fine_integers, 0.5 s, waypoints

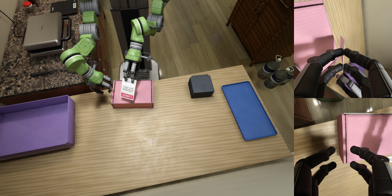R 580 -125 137, 2 28 -96, 5 96 28, 30, tips 18 -23 146, 18 23 147, -18 23 147, -18 -23 146. L 562 15 193, 72 -26 -65, 60 -23 76, 0, tips 18 7 146, 18 -6 146, -18 -6 146, -18 7 147. Base. Camera 1016 118 897, -43 -2 -90, 4 100 -4
58001,-12514,13712,811,30962,4411,2954,1846,-2264,14636,1842,2290,14683,-1842,2283,14668,-1842,-2265,14645,56171,1539,19283,19411,13376,6280,0,1843,747,14609,1842,-555,14618,-1842,-552,14646,-1842,678,14681,0,0,0

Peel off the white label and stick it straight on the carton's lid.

58060,-12286,13707,775,31024,4357,2967,1846,-2282,14640,1842,2328,14607,-1842,2273,14595,-1842,-2278,14600,56260,1884,19222,19350,13383,6191,66,1843,518,14512,1842,40,14321,-1842,160,14315,-1842,-151,14328,38,148,18
